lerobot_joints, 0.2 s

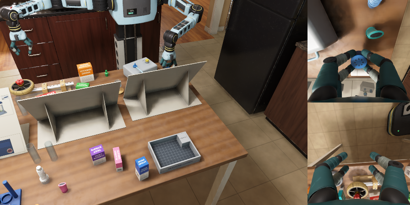R joints 88 119 -89 68 -89 89 46, 128 -746 1023, 0 0 -100, 13 99 0, 50, tips 19 -33 131, 19 33 131, -19 33 131, -19 -33 131. L joints 78 26 -93 89 -101 81 150, 483 69 920, 1 0 -100, 7 100 0, 10, tips 19 13 130, 19 -14 130, -19 -14 130, -19 15 130. Torso joints 756. Base. Camera 1576 -543 1731, -68 32 -66, 40 91 3
{"right_j1.pos": 87.8, "right_j2.pos": 119.4, "right_j3.pos": -89.5, "right_j4.pos": 67.6, "right_j5.pos": -88.6, "right_j6.pos": 89.2, "right_j7.pos": 45.6, "right_grip.pos": 45, "right_thumb_x.pos": 18.6, "right_thumb_y.pos": -33.1, "right_thumb_z.pos": 130.8, "right_index_x.pos": 18.6, "right_index_y.pos": 33.0, "right_index_z.pos": 131.1, "right_middle_x.pos": -18.6, "right_middle_y.pos": 33.0, "right_middle_z.pos": 131.1, "right_ring_x.pos": -18.6, "right_ring_y.pos": -33.0, "right_ring_z.pos": 131.1, "left_j1.pos": 78.2, "left_j2.pos": 25.8, "left_j3.pos": -93.0, "left_j4.pos": 89.1, "left_j5.pos": -101.1, "left_j6.pos": 81.1, "left_j7.pos": 150.4, "left_grip.pos": 9, "left_thumb_x.pos": 19.4, "left_thumb_y.pos": 12.9, "left_thumb_z.pos": 130.1, "left_index_x.pos": 18.6, "left_index_y.pos": -13.6, "left_index_z.pos": 130.0, "left_middle_x.pos": -18.6, "left_middle_y.pos": -13.7, "left_middle_z.pos": 130.0, "left_ring_x.pos": -18.6, "left_ring_y.pos": 14.8, "left_ring_z.pos": 130.2, "t1.pos": 755.7, "forward.pos": 0.0, "left.pos": 0.0, "turn_left.pos": 0.0}

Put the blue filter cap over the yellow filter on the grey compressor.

{"right_j1.pos": 87.9, "right_j2.pos": 119.3, "right_j3.pos": -89.5, "right_j4.pos": 67.5, "right_j5.pos": -88.6, "right_j6.pos": 89.1, "right_j7.pos": 45.5, "right_grip.pos": 45, "right_thumb_x.pos": 18.6, "right_thumb_y.pos": -33.3, "right_thumb_z.pos": 130.8, "right_index_x.pos": 18.6, "right_index_y.pos": 33.3, "right_index_z.pos": 131.1, "right_middle_x.pos": -18.6, "right_middle_y.pos": 33.3, "right_middle_z.pos": 131.1, "right_ring_x.pos": -18.6, "right_ring_y.pos": -33.3, "right_ring_z.pos": 131.1, "left_j1.pos": 83.9, "left_j2.pos": 24.1, "left_j3.pos": -90.1, "left_j4.pos": 93.0, "left_j5.pos": -95.9, "left_j6.pos": 87.6, "left_j7.pos": 145.5, "left_grip.pos": 0, "left_thumb_x.pos": 18.4, "left_thumb_y.pos": 3.4, "left_thumb_z.pos": 126.5, "left_index_x.pos": 18.6, "left_index_y.pos": 2.2, "left_index_z.pos": 123.1, "left_middle_x.pos": -18.6, "left_middle_y.pos": 2.8, "left_middle_z.pos": 122.1, "left_ring_x.pos": -18.6, "left_ring_y.pos": -2.4, "left_ring_z.pos": 123.1, "t1.pos": 755.7, "forward.pos": 0.0, "left.pos": 0.1, "turn_left.pos": 0.0}
